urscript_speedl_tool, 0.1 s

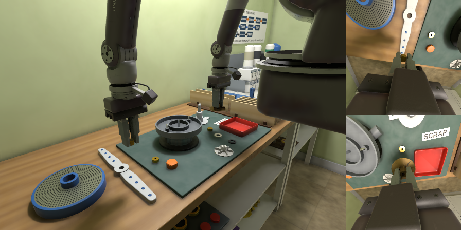R 186 249 774, -1 100 0, 74 1 67, 19. L -123 240 452, 0 100 0, 74 0 67, 17. Base. Camera 1266, -1 36 93, 100 3 0

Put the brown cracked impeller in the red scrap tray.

speedl(in_tool([-0.100, 0.241, 0.086, 0.00, 0.00, 0.00]), a=5) # right
rq_move(231) # right
speedl(in_tool([0.000, 0.000, 0.000, 0.00, 0.00, 0.00]), a=5) # left
rq_move(236) # left
set_base([0.000, 0.000, 0.00])
